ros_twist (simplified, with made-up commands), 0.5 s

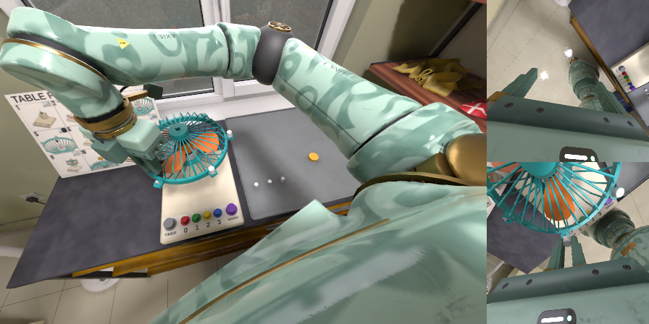R 408 18 263, -1 0 -100, -75 -66 1, 14. L 305 418 386, 0 0 -100, 28 -96 0, 110. Base. Head -34 55. Camera 137 -39 556, 48 -32 -82, -55 -83 0

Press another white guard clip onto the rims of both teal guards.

right_twist: {linear: {x: -0.002, y: 0.022, z: -0.015}, angular: {x: -0.01, y: 0.00, z: -0.03}}
right_gripper: {position: 0.000}
left_twist: {linear: {x: 0.000, y: 0.000, z: 0.000}, angular: {x: 0.00, y: 0.00, z: 0.00}}
left_gripper: {position: 0.110}
cmd_vel: {linear: {x: 0.000, y: 0.000}, angular: {z: 0.000}}
head: {pan: 0.00, tilt: 0.00}
